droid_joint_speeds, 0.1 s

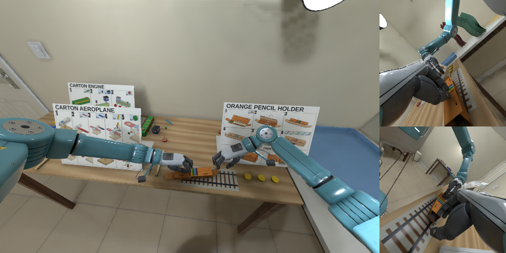R joints 49 34 -45 83 98 -75 -71, 474 -122 68, -3 25 -97, -13 96 25, 33, tips 15 15 124, 21 61 126, 4 65 126. L joints 91 34 -127 92 28 25 41, 453 32 54, 5 -50 -87, -7 86 -50, 2, tips 15 -38 124, 21 -55 125, 4 -56 125. Torso joints 286. Base. Head 3 41. Camera 160 4 569, 75 4 -66, 5 -100 0

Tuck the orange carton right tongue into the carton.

[0.06, 0.06, -0.05, 0.03, -0.12, -0.05, 0.05, 0.71, 0.000, 0.000, 0.000, 0.000, 0.000, 0.000, 0.000, -0.017, 0.000, 0.00, 0.00, 0.00, 0.00, 0.00, 0.00, 0.00, 0.93, 0.000, 0.000, 0.000, 0.000, 0.000, 0.000, 0.000, 0.000, 0.000, 0.000, 0.000, 0.000, 0.00, 0.00, 0.00]
